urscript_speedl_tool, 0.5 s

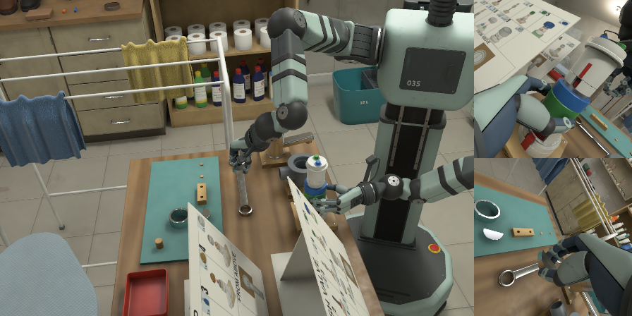R -30 791 956, -1 100 0, -61 -1 79, 15, tips 13 26 104, 20 54 105, 6 53 106, -9 36 47. L 166 858 911, -91 8 40, 41 2 91, 52, tips 16 -8 105, 20 -73 107, 6 -72 105, -9 -37 47. Base. Camera 950, -3 62 78, 100 6 0

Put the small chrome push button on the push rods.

speedl(in_tool([-0.132, -0.166, -0.113, 0.00, 0.00, 0.66]), a=5) # right
rq_move(254) # right
set_thumb([0.000, 0.000, 0.000]) # right
set_index([0.000, 0.000, 0.000]) # right
set_middle([0.000, 0.000, 0.000]) # right
set_ring([0.000, 0.000, 0.000]) # right
speedl(in_tool([0.000, 0.000, -0.001, 0.00, 0.00, 0.00]), a=5) # left
rq_move(139) # left
set_thumb([0.000, 0.000, 0.000]) # left
set_index([0.000, 0.000, 0.000]) # left
set_middle([0.000, 0.000, 0.000]) # left
set_ring([0.000, 0.000, 0.000]) # left
set_base([0.000, 0.000, 0.000])
